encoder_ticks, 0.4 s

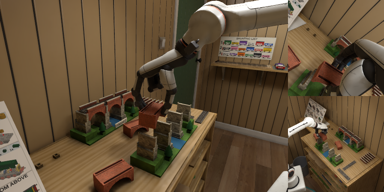R joints -37 -12 112 -25 50 3, 482 300 196, 4 -2 -100, 90 44 2, 51, tips 22 30 176, 33 102 178, 9 102 178, -14 61 79, -31 60 72. Torso joints 423. Base. Camera 72 667 417, 74 -59 -32, -62 -78 2
1630,1916,3319,1766,2615,2080,51,22,30,176,33,102,178,9,102,178,-14,61,79,-31,60,72,423,0,0,2048

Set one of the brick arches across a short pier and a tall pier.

1605,1912,3346,1668,2636,2212,36,22,42,174,33,95,177,9,96,176,-14,61,79,-31,59,72,423,0,0,2048
